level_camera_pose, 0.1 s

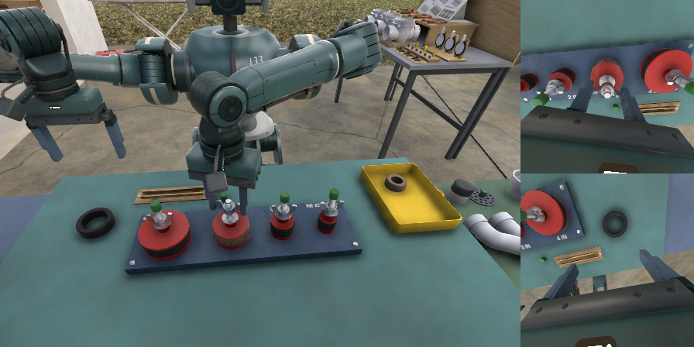R -331 302 416, 0 100 0, -100 0 -10, 110. L -56 363 336, 0 100 0, -98 0 21, 48. Base. Camera 473, 0 65 76, 100 -1 0
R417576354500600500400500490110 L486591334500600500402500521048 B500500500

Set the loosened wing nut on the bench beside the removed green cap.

R417576354500600499400500490110 L486590334500600501400500502039
